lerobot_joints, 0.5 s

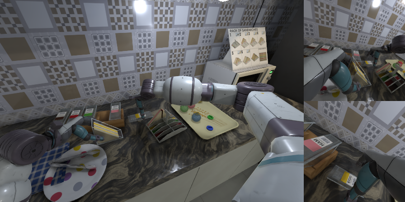R joints 87 62 -77 104 46 -66 65, 763 -354 61, 0 3 -100, 97 -25 -1, 81, tips 22 -12 152, 22 124 154, 9 54 92. L joints 51 27 -33 120 51 -70 57, 625 -66 156, -16 -70 -69, -98 21 1, 52, tips 22 -23 153, 30 -95 155, 6 -96 154. Torso joints 501. Base. Head -34 35. Camera 175 -50 597, 68 -46 -57, -56 -83 0
{"right_j1.pos": 87.3, "right_j2.pos": 61.6, "right_j3.pos": -77.0, "right_j4.pos": 103.7, "right_j5.pos": 46.0, "right_j6.pos": -65.5, "right_j7.pos": 64.7, "right_grip.pos": 68, "right_thumb_x.pos": 22.2, "right_thumb_y.pos": -12.3, "right_thumb_z.pos": 152.3, "right_index_x.pos": 22.0, "right_index_y.pos": 124.4, "right_index_z.pos": 154.4, "right_middle_x.pos": 8.8, "right_middle_y.pos": 54.2, "right_middle_z.pos": 92.5, "left_j1.pos": 51.1, "left_j2.pos": 26.7, "left_j3.pos": -32.9, "left_j4.pos": 120.4, "left_j5.pos": 51.2, "left_j6.pos": -69.6, "left_j7.pos": 57.2, "left_grip.pos": 43, "left_thumb_x.pos": 21.7, "left_thumb_y.pos": -23.3, "left_thumb_z.pos": 152.9, "left_index_x.pos": 30.2, "left_index_y.pos": -94.9, "left_index_z.pos": 154.5, "left_middle_x.pos": 5.6, "left_middle_y.pos": -95.7, "left_middle_z.pos": 154.1, "t1.pos": 500.7, "forward.pos": 0.0, "left.pos": 0.0, "turn_left.pos": 0.0, "pan.pos": -34.3, "tilt.pos": 34.8}

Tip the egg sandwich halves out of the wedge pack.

{"right_j1.pos": 87.1, "right_j2.pos": 64.6, "right_j3.pos": -74.0, "right_j4.pos": 104.8, "right_j5.pos": 51.2, "right_j6.pos": -61.4, "right_j7.pos": 64.4, "right_grip.pos": 59, "right_thumb_x.pos": 21.3, "right_thumb_y.pos": -2.6, "right_thumb_z.pos": 153.3, "right_index_x.pos": 21.0, "right_index_y.pos": 118.2, "right_index_z.pos": 154.6, "right_middle_x.pos": 8.8, "right_middle_y.pos": 54.7, "right_middle_z.pos": 92.1, "left_j1.pos": 51.1, "left_j2.pos": 26.7, "left_j3.pos": -32.9, "left_j4.pos": 120.5, "left_j5.pos": 51.2, "left_j6.pos": -69.6, "left_j7.pos": 57.3, "left_grip.pos": 31, "left_thumb_x.pos": 25.0, "left_thumb_y.pos": -61.2, "left_thumb_z.pos": 142.0, "left_index_x.pos": 29.1, "left_index_y.pos": -68.9, "left_index_z.pos": 148.6, "left_middle_x.pos": 5.8, "left_middle_y.pos": -84.3, "left_middle_z.pos": 151.1, "t1.pos": 500.8, "forward.pos": -0.1, "left.pos": 0.0, "turn_left.pos": 0.0, "pan.pos": -34.3, "tilt.pos": 34.8}
